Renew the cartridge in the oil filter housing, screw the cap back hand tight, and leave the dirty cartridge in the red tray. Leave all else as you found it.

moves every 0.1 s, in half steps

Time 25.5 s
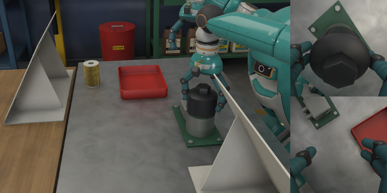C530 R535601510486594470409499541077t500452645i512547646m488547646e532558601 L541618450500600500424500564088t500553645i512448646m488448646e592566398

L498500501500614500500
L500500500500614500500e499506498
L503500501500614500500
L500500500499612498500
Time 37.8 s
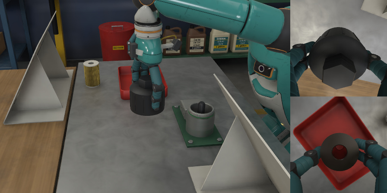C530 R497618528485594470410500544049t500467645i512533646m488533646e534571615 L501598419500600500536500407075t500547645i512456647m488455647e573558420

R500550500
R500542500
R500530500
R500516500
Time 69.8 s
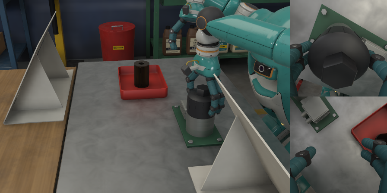C530 R535601510485594469410500544078t500452645i512547647m488547647e531560601 L541620450500600500439500580088t500553645i512448647m488448647e592567397

L499500498500386500500e503484505
L500500500498386501500
L500498500499384503500
L500500500501384502500
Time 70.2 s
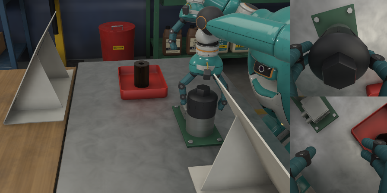C530 R535601510485594469410500544078t500452645i512547647m488547647e531560601 L540620450500600500400500507088t500553645i512448647m488448647e592564398

L500500500501384502500e505484504
L500500500500386500500
L500500500500386500500
L500500500501392502500
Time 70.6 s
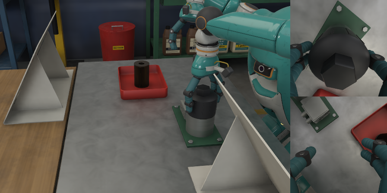C530 R535601510485594469410500544078t500452645i512547647m488547647e531560601 L541620450500600500429500430088t500553645i512448647m488448647e593561399

L500500500499432503500
hold
L500500500499496498500
hold
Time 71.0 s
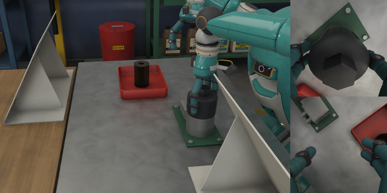C530 R535601510485594469410500544078t500452645i512547647m488547647e531560601 L541620450500600499445500417088t500553645i512448647m488448647e593561399

hold
Lt500495500i500504500m500504500
Lt500494500i500511500m500511500
Lt500493500
Lt500498500i500501500m500501500
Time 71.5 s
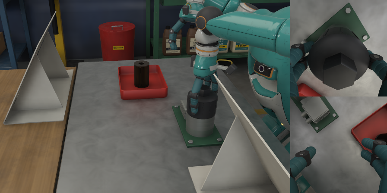C530 R535601510485594469410500544078t500452645i512547647m488547647e531560601 L541620450500600500444500417079t500549645i512454647m488454647e593561399

Lt500485500i500508500m500508500
Lt500472496i500518498m500518498
L500500500500504500500t500465494i500525497m500525497
L500500500500524500500t500467494e503494501
L501500502500550500500t500465492i500529495m500529495
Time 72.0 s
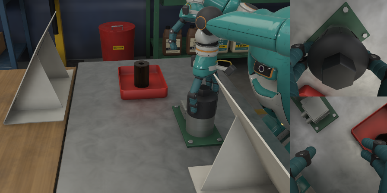C530 R535601510485594469410500544078t500452645i512547647m488547647e531560601 L540620450500600500435500424076t500546645i512454647m488454647e593560399

L501500502502582499500t500465492
L501500502501604497500m500528496
L501500502499614498500
L501500502499618498500e498510497
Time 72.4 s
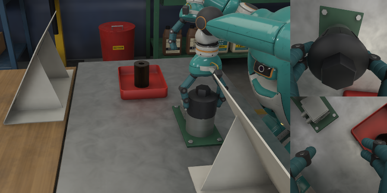C530 R535601510485594469410500544078t500452645i512547647m488547647e531560601 L540620450499600499400499490075t500546645i512454647m488454647e592563398

L503500501501618497500
L503500501501616497500
L503500501501618497500e498510497
L503500501499618498500
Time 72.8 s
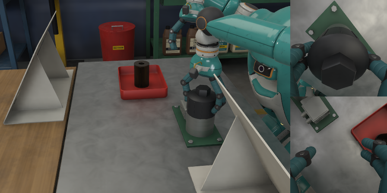C530 R535601510485594469410500544078t500452645i512547647m488547647e531560601 L540620450499600501428499569075t500546645i512454647m488454647e592566397

L503500501498618497500
L503500501498618497500
L503500501498618497500e494508501
L503500501499618498500
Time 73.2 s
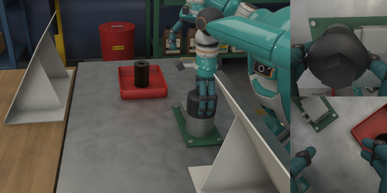C530 R535601510485594469410500544078t500452645i512547647m488547647e531560601 L540620450500600501507499600075t500546645i512454647m488454647e591568397

L502500499497618499500
L502500499497616499500
L502500499497618499500e494510501
L502500499497618499500
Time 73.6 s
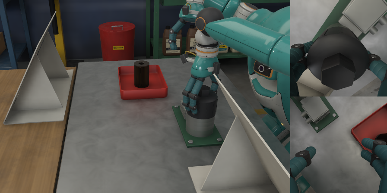C530 R535601510485594469410500544078t500452645i512547647m488547647e531560601 L541620450500600501580499559075t500546645i512454647m488454647e590571396

L500500500497616499500e497506499
L500500500498614501500
L500500500500592500500
L500500500500570500500
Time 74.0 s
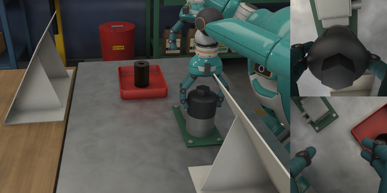C530 R535601510485594469410500544078t500452645i512547647m488547647e531560601 L541620450501600500599499490075t500546645i512454646m488454647e589573396

L500500500500552500500
L500500500498540501500
L500500500500524500500
hold
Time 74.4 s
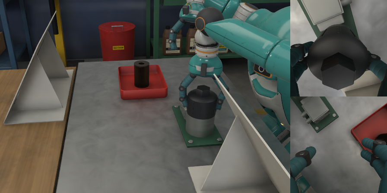C530 R535601510485594469410500544078t500452645i512547647m488547647e531560601 L541620450501600500595499470075t500546645i512453646m488454647e589575396

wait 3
L500500504
hold
hold
Lt500482498i500515499m500514499
Lt500499500i500500501m500500501
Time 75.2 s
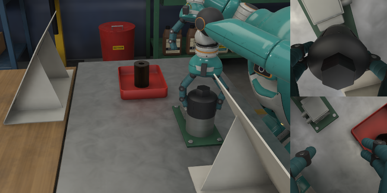C530 R535601510485594469410500544078t500452645i512547647m488547647e531560601 L541620450501600500596499471076t500546645i512453646m488454647e589575396

Lt500501500i500499500m500499500
L502498503t500502500i500497500m500497500
L501498502500504500500t500503500i500496500m500497500
L500496500t500508500i500492500m500493500
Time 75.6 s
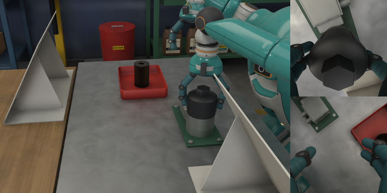C530 R535601510485594469410500544078t500452645i512547647m488547647e531560601 L541620451501600500595500467083t500550645i512450647m488450647e589575397

L500484500500502500500t500510500m500491500e502484503
L500468500t500507500m500494499e502482503
L499446498500502500500t500502500m500498499e499478507
L503430498500500500500e502472508
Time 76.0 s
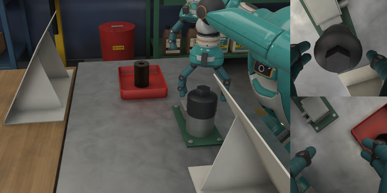C530 R535601510485594469410500544078t500452645i512547647m488547647e531559601 L541611450501600500594500466096t500557645i512444647m488444646e589571397

L520428491498492501500e514470501
L539434483498482501500e532468491
L555448476500474500500
L562462472502470499500
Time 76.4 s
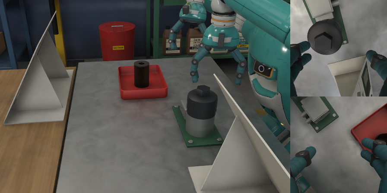C530 R535601510485594469410500544078t500452645i512547647m488547647e531560601 L550598447500600500598500480096t500557645i512444647m488444646e595565396

L553474475500474500500
L539482483500482500500
L520492491499490498500
L505498497
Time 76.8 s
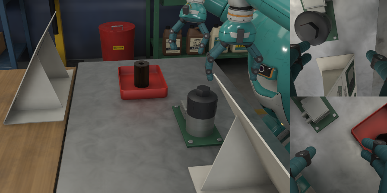C530 R535601510485594469410500544078t500452645i512547647m488547647e531560601 L557595443500600500600500492096t500557645i512444647m488444646e603563392

hold
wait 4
L499500498
hold
hold
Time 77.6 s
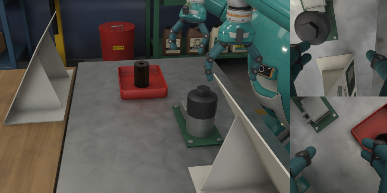C530 R535601510485594469410500544078t500452645i512547647m488547647e531560601 L557595443500600500600500492096t500557645i512444647m488444646e603563393

hold
hold
hold
hold
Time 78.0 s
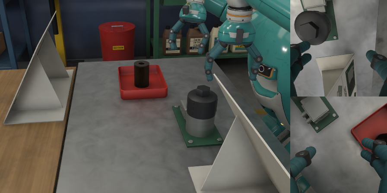C530 R535601510485594469410500544078t500452645i512547647m488547647e531560601 L557595443500600500600500492096t500557645i512444647m488444646e603563393

hold
hold
hold
hold
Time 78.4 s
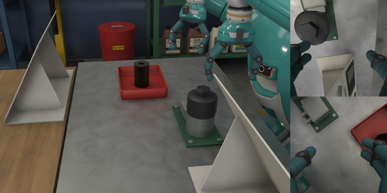C530 R535601510485594469410500544078t500452645i512547647m488547647e531560601 L557595443500600500600500492096t500557645i512444647m488444646e603563393

done
